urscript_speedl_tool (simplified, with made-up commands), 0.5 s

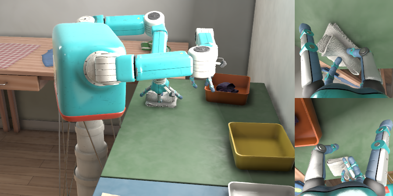R 232 622 1504, 0 100 1, -92 0 -40, 37, tips 0 -26 123, 94 0 110, 0 25 123, -96 0 108. L 61 704 1554, 8 87 48, -14 49 -86, 21, tips 0 18 122, 91 0 113, 0 -16 121, -89 0 114. Base. Camera 1545, 0 42 91, 100 0 0

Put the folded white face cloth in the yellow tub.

right: speedl(in_tool([0.000, 0.000, 0.000, 0.00, 0.00, 0.00]), a=5)
right: rq_move(180)
right: set_thumb([0.000, 0.000, 0.000])
right: set_index([0.000, 0.000, 0.000])
right: set_middle([0.000, 0.000, 0.000])
right: set_ring([0.000, 0.000, 0.000])
left: speedl(in_tool([-0.001, -0.079, -0.050, -0.11, 0.00, 0.00]), a=5)
left: rq_move(179)
left: set_thumb([0.000, -0.001, 0.001])
left: set_index([-0.003, 0.000, 0.001])
left: set_middle([0.000, 0.000, 0.000])
left: set_ring([-0.003, 0.000, -0.003])
set_base([0.000, 0.000, 0.000])
